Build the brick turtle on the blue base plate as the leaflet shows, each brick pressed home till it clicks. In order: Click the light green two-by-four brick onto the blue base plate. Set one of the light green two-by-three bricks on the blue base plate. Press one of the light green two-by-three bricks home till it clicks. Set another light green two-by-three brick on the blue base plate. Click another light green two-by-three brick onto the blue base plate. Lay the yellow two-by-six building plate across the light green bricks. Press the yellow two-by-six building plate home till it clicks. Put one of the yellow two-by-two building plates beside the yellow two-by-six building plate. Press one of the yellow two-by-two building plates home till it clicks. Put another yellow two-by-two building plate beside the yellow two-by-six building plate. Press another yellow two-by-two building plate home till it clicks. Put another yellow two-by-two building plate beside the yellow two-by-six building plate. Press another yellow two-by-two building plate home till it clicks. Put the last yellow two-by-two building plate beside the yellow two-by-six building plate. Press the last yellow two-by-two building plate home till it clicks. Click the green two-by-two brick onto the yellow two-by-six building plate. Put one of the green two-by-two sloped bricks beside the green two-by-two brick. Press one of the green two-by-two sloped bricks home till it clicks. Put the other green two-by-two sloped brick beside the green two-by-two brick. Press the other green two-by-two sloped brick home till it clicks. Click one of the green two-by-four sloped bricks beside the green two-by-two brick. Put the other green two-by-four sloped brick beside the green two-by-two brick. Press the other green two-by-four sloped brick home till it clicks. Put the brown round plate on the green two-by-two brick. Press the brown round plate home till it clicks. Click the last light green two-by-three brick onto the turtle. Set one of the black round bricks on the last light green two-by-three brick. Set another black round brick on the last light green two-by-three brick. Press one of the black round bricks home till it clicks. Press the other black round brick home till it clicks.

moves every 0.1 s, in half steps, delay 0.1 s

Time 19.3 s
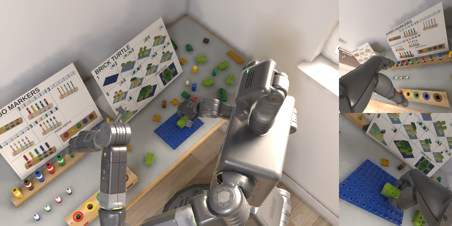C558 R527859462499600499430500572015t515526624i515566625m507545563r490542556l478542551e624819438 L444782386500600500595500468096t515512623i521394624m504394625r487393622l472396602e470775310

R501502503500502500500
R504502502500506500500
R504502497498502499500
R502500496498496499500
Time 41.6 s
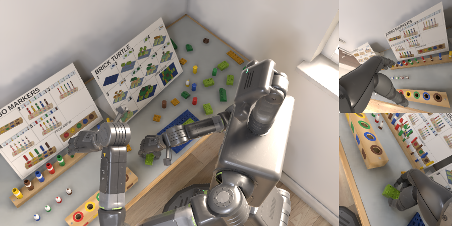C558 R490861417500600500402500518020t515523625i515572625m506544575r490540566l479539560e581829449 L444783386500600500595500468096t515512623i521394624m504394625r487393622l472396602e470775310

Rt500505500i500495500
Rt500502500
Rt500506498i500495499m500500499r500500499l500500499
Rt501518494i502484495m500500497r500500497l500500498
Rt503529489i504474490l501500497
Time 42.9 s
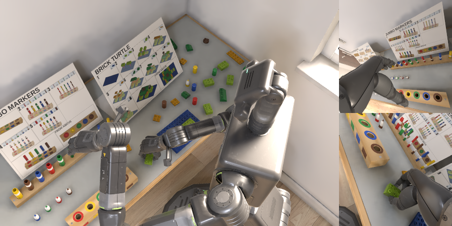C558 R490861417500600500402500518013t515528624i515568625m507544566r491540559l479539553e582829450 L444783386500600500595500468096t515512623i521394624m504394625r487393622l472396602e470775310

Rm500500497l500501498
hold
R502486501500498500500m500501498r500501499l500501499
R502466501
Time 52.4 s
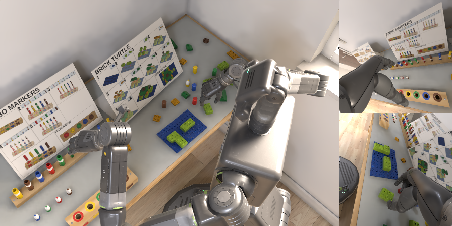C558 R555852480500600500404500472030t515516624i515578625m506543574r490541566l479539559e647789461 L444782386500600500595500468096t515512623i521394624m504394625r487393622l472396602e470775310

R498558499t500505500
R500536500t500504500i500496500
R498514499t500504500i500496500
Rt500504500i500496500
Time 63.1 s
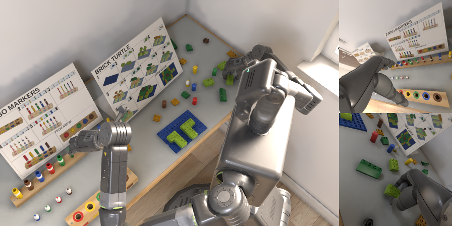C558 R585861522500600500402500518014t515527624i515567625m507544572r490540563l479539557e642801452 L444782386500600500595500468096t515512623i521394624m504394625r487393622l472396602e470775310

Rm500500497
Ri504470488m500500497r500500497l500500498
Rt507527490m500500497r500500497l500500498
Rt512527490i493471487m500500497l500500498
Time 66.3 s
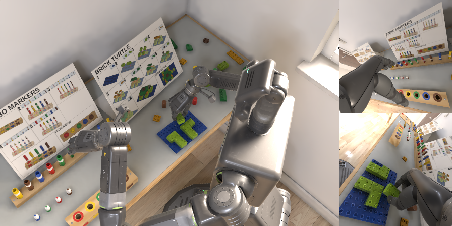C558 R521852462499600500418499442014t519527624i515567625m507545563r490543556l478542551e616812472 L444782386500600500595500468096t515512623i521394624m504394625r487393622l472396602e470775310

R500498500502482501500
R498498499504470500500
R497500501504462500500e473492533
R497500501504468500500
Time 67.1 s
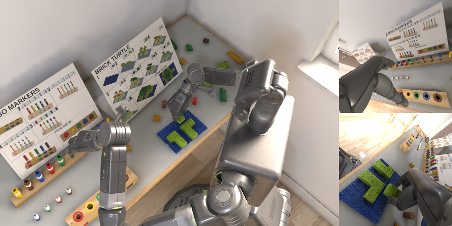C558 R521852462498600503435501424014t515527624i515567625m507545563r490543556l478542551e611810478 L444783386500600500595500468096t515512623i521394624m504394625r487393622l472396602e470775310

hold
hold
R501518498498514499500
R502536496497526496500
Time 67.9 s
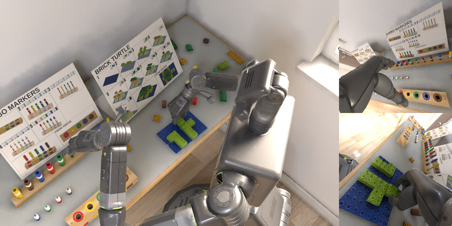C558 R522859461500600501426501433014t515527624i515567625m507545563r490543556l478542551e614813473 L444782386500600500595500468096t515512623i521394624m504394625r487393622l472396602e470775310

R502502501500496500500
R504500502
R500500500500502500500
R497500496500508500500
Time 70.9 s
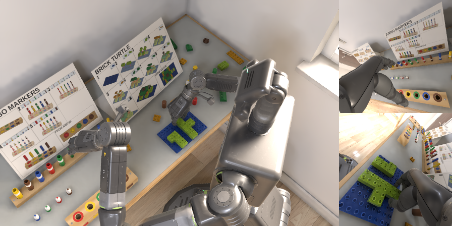C558 R521860461500600501426501433023t514520624i515572625m507544565r490543557l479541552e614813473 L444783386500600500595500468096t515512623i521394624m504394625r487393622l472396602e470775310

Rm499500507l500499504
R500494500t500497500i500503500r500500503
R503474504500502500500t500496500i500504500r500500502l501500502
R510454512500508500500m500500502r500500502
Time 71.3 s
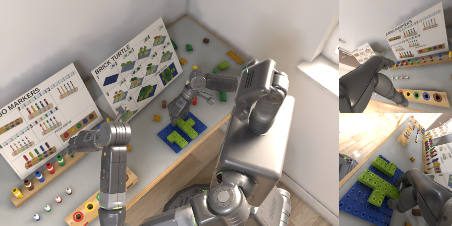C558 R522859461500600501426501433027t515518624i515576625m506544573r490541563l478539557e614812473 L444783386500600500595500468096t515512623i521394624m504394625r487393622l472396602e470775310

R528448540500526500500l500500502
R552458573500544500500r500500502l500500502e567472481
R568470598500558500500r500499501e580472461
R575478606500564500500e575476449
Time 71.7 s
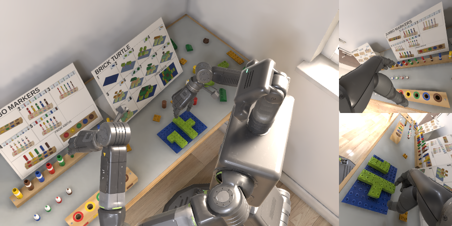C558 R529850472500600501413501450031t515515624i515578625m506544574r490541566l478539559e625807470 L444783386500600500595500468096t515512623i521394624m504394625r487393622l472396602e470775310

R577484611500566500500e562482444
R577490614500566500500e547488446
R579494615501566498500e534494450
R577496614501564498500
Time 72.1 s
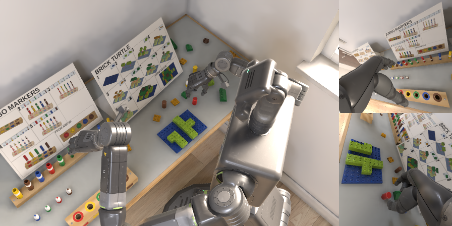C558 R544847494500600500400500493031t515515624i515578625m506544574r490540566l479539560e635804460 L444782386500600500595500468096t515512623i521394624m504394625r487393622l472396602e470775310

R577500614501566498500
R577502614500566500500
R577506614500566500500
R575508610501564498500
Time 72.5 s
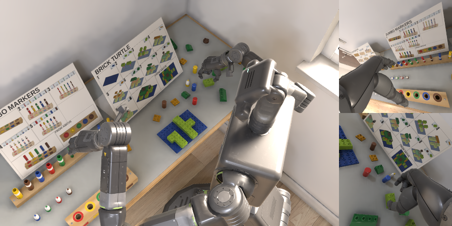C558 R560847517500600499407500538031t515515624i515578625m506544574r490540566l479539560e637805456 L444782386500600500595500468096t515512623i521394624m504394625r487393622l472396602e470775310

R570510606503562499500
R567512599503558499500
R554514581500548500500
R542514561501538498500
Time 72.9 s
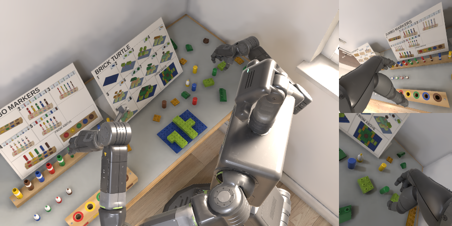C558 R574849538500600500430500571031t515515624i515578625m506544574r490540566l479539560e633808457 L444782386500600500595500468096t515512623i521394624m504394625r487393622l472396602e470775310

R522508535501522498500
hold
hold
hold
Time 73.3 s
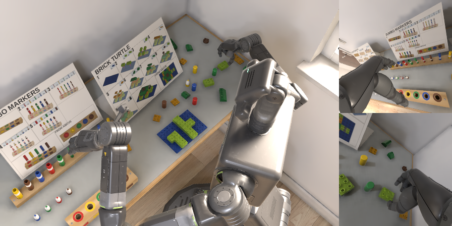C558 R579851544500600499440500580031t515515624i515578625m506544574r490540566l479539560e631809458 L444782386500600500595500468096t515512623i521394624m504394625r487393622l472396602e470775310

hold
R498530499t500505500i500495500
R498556499500502500500
R498556499
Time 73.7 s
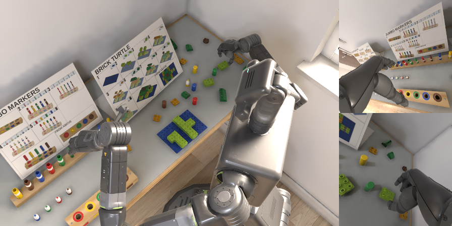C558 R578853544500600500440500580030t515516624i515577625m506544574r490540566l479539560e631809458 L444782386500600500595500468096t515512623i521394624m504394625r487393622l472396602e470775310

R498534499t500504500i500496500
R498514499i500496500
Rt500503500i500496500
Rt500503500i500496500
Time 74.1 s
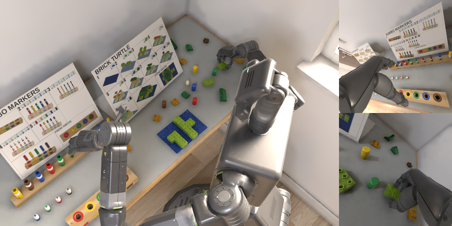C558 R578861544500600499441500581022t515521624i515572625m506544574r490540566l479539560e629811457 L444782386500600500595500468096t515512623i521394624m504394625r487393622l472396602e470775310

Rt500503500i500496500
Rt500503500i500496500
Rt500503500i500496500
Rt500504499i500495499
Rt501516496i502484495m500500497r500501498l500500498
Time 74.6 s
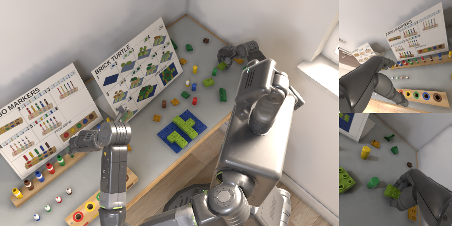C558 R578861544500600500441500581017t515524624i515568626m506544574r490540566l479539560e629811457 L444782386500600500595500468096t515512623i521394624m504394625r487393622l472396602e470775310

Rt503527491i504474490r500500497l501500497
Rt503529490i505472489m500500497
Rt503530490i505472489m500500497r500500497l501501497
Rt503529490i500471488m500500497r500500497
Rt509527490i490473488m500500497l500500498
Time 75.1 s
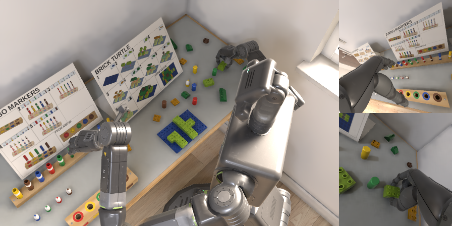C558 R578861544500600500441500581008t509529623i533562624m506544570r490540562l479540556e629811457 L444782386500600500595500468096t515512623i521394624m504394625r487393622l472396602e470775310

Rt515525491i488473487m500500497r500500497l500500498
Rt517526490m500500497l500500498
Ri502472488m500500497r500501497l500501498
R498494499
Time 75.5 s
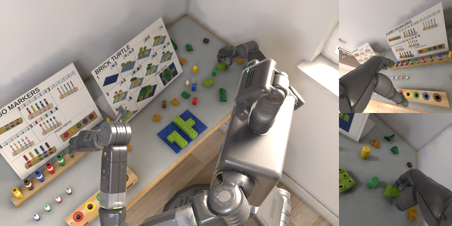C558 R578861544500600500441500581014t517526624i518566625m506544567r490540559l479540554e629811457 L444782386500600500595500468096t515512623i521394624m504394625r487393622l472396602e470775310

R498478499t502530489m500501497l500501498
R496456495500496500500i498471487r499501499e506494501
R485436478500484500500e517486502
R467428455500470500500e527478501
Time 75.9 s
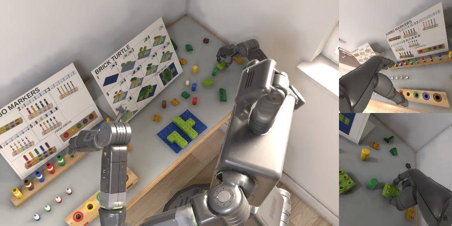C558 R578857544500600500440500580014t518526624i522566626m506545563r490541557l478541551e630811457 L444782386500600500595500468096t515512623i521394624m504394625r487393622l472396602e470775310

R446436428500460500500t503530489i505473489r500501499l500501500e530476495
R431450409500454500500e524482493
R423464398500452500500
R420474391500450500500t500529489i502472488r500501499
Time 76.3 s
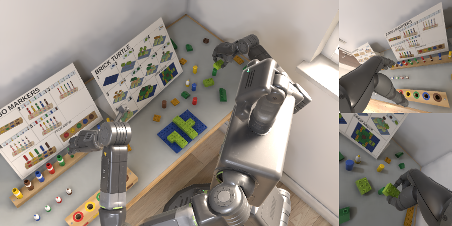C558 R567844529500600500419500559014t521526624i519566625m506545563r490542556l478542551e635806456 L444782386500600500595500468096t515512623i521394624m504394625r487393622l472396602e470775310

R419482393499452502500
R418488390497452501500
R418492390497452501500
R418494390500452500500t499529489i505473489
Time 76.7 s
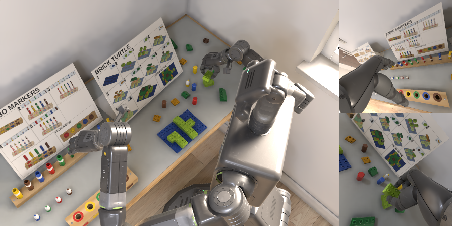C558 R553841510500600500406500533014t521526624i515566625m506545563r490543556l478542551e636805457 L444782386500600500595500468096t515512623i521394624m504394625r487393622l472396602e470775310

R418500390500450500500
R418502390500450500500e462516537
R417506392497452501500t498529490e450522539
R417508392497452501500e440526540
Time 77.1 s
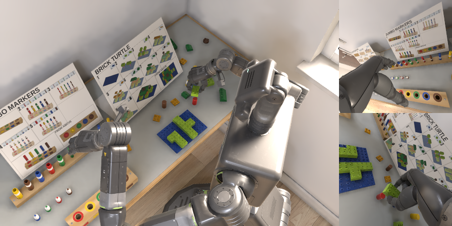C558 R535841485500600501400500496014t520526624i515566625m506545563r490543556l478542551e629808465 L444782386500600500595500468096t515512623i521394624m504394625r487393622l472396602e470775310

R419512393499452502500e429526539
R419516393499452502500e419532534
R425524399499454502500e411532523
R431530409499456502500e415532511
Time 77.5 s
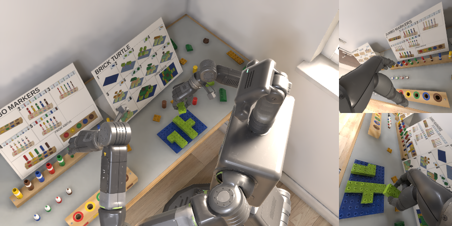C558 R519844464500600500407500463014t517526624i516566625m506545563r490543556l478542551e613814471 L444783386500600500595500468096t515512623i521394624m504394625r487393622l472396602e470775310

R446536428499464502500
R461538450500474500500
R480524473500486500500
hold
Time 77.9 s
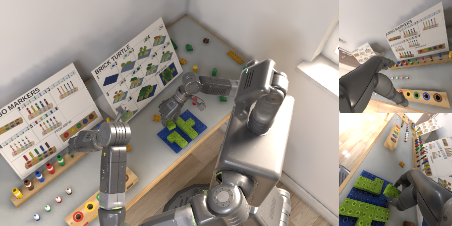C558 R509852451500600501418501443014t517526624i516566625m506545563r490543556l478542551e602818471 L444783386500600500595500468096t515512623i521394624m504394625r487393622l472396602e470775310

R500500500
hold
hold
hold
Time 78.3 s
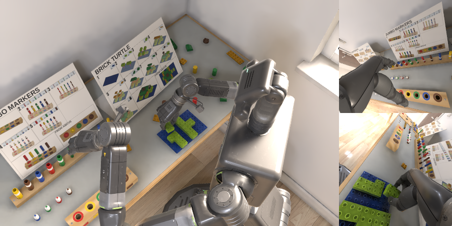C558 R509852451500600500418500442014t517526624i516566625m506545563r490543556l478542551e602818471 L444783386500600500595500468096t515512623i521394624m504394625r487393622l472396602e470775310

Rt500530489i504472489
R502498501
hold
Rt509528490i494473488
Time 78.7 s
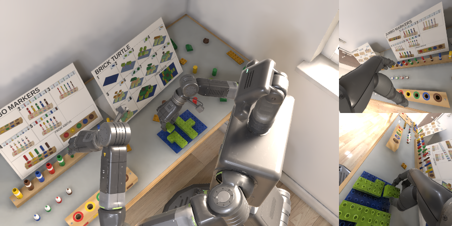C558 R509852451500600500418500442011t508528623i528564625m506545563r490543556l478542551e603818471 L444783386500600500595500468096t515512623i521394624m504394625r487393622l472396602e470775310

Rt514526490i491473487
Rt517526491i495472487
Ri502472488
R501498498498504499500
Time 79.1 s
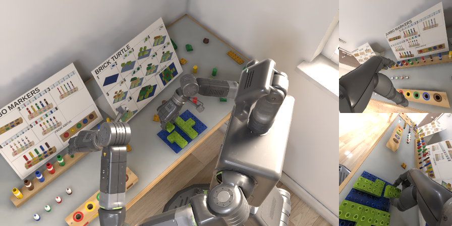C558 R509852451500600500418500442014t514526624i518566625m506545563r490543556l478542551e603818471 L444783386500600500595500468096t515512623i521394624m504394625r487393622l472396602e470775310

R503498499496514500500t502531489i505474490
R503498499496524500500
R504498500495530502500t498530489i505473489
R503498499496524500500
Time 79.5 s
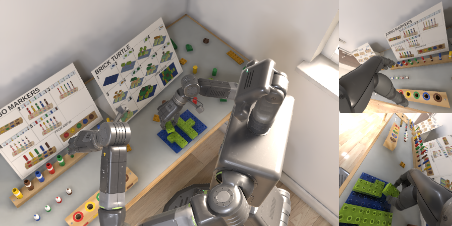C558 R509852451500600498412499452014t520526624i520566626m506545563r490543556l478542551e605819467 L444783386500600500595500468096t515512623i521394624m504394625r487393622l472396602e470775310

Ri497471487
R500500500500504500500t508529489i491471486
Rt513527489i491471485
Rt514528489i496470486
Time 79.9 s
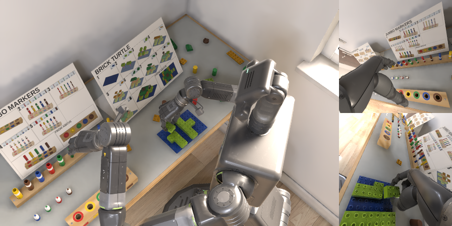C558 R510852451500600496409498460013t512527624i520566626m506545563r490543556l478542551e607820465 L444783386500600500595500468096t515512623i521394624m504394625r487393622l472396602e470775310

R500500500i502473489
R500518500504496505500t502531489i504475490
R502534501508492506500t497530489
R503534499506492506500
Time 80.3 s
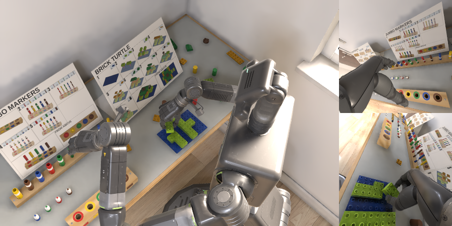C558 R510855451498600498409497458013t525526624i515565625m506545563r490543556l478542551e608819465 L444783386500600500595500468096t515512623i521394624m504394625r487393622l472396602e470775310

R503520499t496528490i505473490
R504514497
R504516497t496527490i505472488
R503516495501498498500
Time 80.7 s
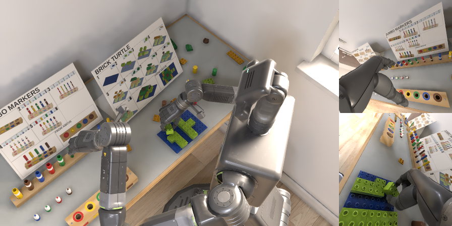C558 R510857451495600500410495456013t523528623i518567626m506545563r490543556l478542551e609819465 L444782386500600500595500468096t515512623i521394624m504394625r487393622l472396602e470775310

R502516492499496497500
R505514496499500497500
R509514500499506497500
R511514501501502498500t501525491i500469487
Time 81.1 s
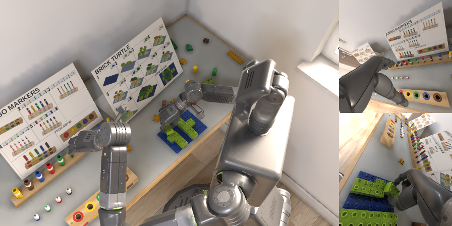C558 R509857451495600499410496456013t519529623i521569626m506545563r490543556l478542551e609819465 L444783386500600500595500468096t515512623i521394624m504394625r487393622l472396602e470775310

R510512503501492498500
R505514503501494498500e500500500
R502514501501500498500t502524492i506469489
R501522498499504497500
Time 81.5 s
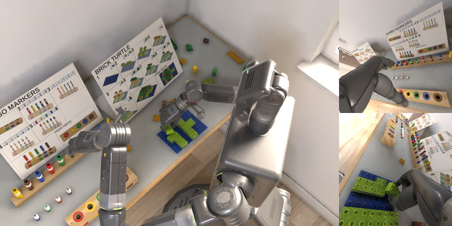C558 R510858451495600500411495455013t518529623i514568625m506545563r490543556l478542551e609819465 L444783386500600500595500468096t515512623i521394624m504394625r487393622l472396602e470775310

R503532499
R502540501t501526491
R504544502
R504536502
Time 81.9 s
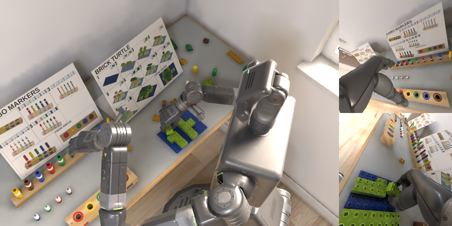C558 R510861451495600499410496456011t518529623i515566625m506545563r490543556l478542551e609820463 L444782386500600500595500468096t515512623i521394624m504394625r487393622l472396602e470775310

R504516502501500498500t500523491i504477490
R504504502501502498500
R502492501
R500490500499502497500
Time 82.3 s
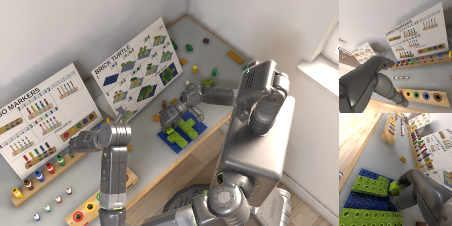C558 R510861451495600500410496457002t519535622i518559624m506545562r490543556l478542551e609820463 L444783386500600500595500468096t515512623i521394624m504394625r487393622l472396602e470775310

hold
R500494500
hold
hold
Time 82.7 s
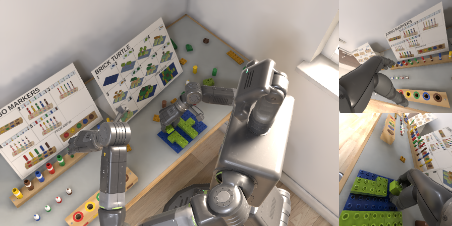C558 R510860451496600499410496457002t518535622i519559624m506545561r490543556l478542551e609820463 L444783386500600500595500468096t515512623i521394624m504394625r487393622l472396602e470775310

hold
Rt501516494i501481492
R500496500t501506499i500494498m500500501
Rt500499500i500501500
R500496500t500499500
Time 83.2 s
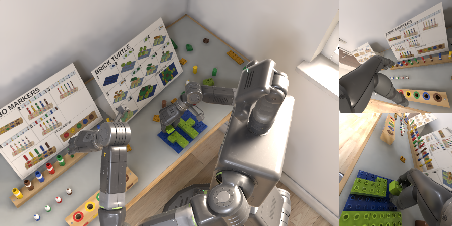C558 R510860451496600499410496457004t518534622i519560624m506546562r490543556l478542551e609820464 L444783386500600500595500468096t515512623i521394624m504394625r487393622l472396602e470775310

R500488500t500499500i500501500
R500478500t500498500i500501500
R500470500t499493500i500506500m500499502r500499501l500499501
R501468498t498488501i499512501m500497505r500499502l500500503
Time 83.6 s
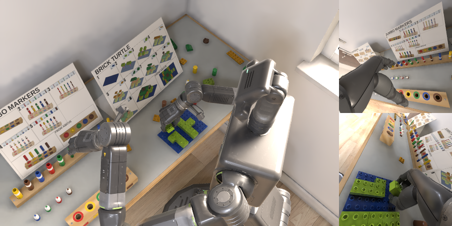C558 R510857451496600499410496457007t518531622i519562624m506546562r490543556l478542551e609819465 L444783386500600500595500468096t515512623i521394624m504394625r487393622l472396602e470775310

R500478500t497489502i497511501m500498508r500498506l500499504
R500490500t498493502i497506501m500499508r500499504l501498506
Rm500500506r500497504
Ri499501500m500501504r500498503l500500502
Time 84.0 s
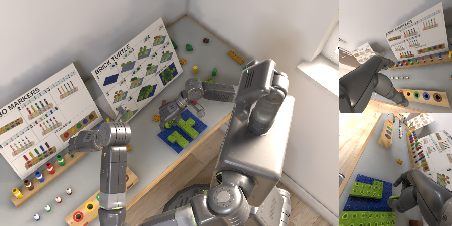C558 R510853451496600499410496457024t515520624i516574625m506543571r490541561l478540556e608819466 L444783386500600500595500468096t515512623i521394624m504394625r487393622l472396602e470775310

Rr500499503l500500502
R501500498t499507500i499495500r500501504l501499502
R503500495t500512500i500489500m500500501l501499502
R505502491t500512500i500488500
